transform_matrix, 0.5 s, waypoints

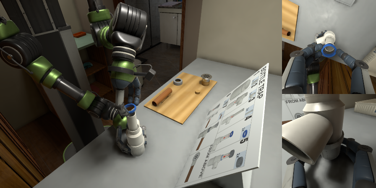R 527 108 25, 95 -9 -30, -10 -99 -1, 49, tips 0 -33 145, 12 33 146, -12 34 146. L 531 108 221, 0 0 -100, 57 -82 0, 34, tips 0 27 145, 12 -24 146, -12 -25 147. Base. Camera 890 -50 544, -70 40 -59, 55 83 -10
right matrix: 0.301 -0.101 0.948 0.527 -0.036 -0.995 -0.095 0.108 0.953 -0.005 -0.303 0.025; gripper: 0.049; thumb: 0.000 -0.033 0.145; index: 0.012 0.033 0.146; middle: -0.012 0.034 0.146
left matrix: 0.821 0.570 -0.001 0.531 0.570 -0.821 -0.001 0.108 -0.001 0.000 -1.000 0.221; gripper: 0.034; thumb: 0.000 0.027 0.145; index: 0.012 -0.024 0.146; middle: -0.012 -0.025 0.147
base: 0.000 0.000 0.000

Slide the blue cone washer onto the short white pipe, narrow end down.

right matrix: 0.302 -0.101 0.948 0.527 -0.035 -0.995 -0.095 0.108 0.953 -0.004 -0.304 0.025; gripper: 0.035; thumb: 0.000 -0.001 0.133; index: 0.012 0.005 0.137; middle: -0.012 0.007 0.139
left matrix: 0.821 0.570 -0.003 0.533 0.570 -0.821 -0.013 0.105 -0.010 0.009 -1.000 0.215; gripper: 0.020; thumb: 0.000 0.023 0.144; index: 0.012 -0.021 0.145; middle: -0.012 -0.021 0.146
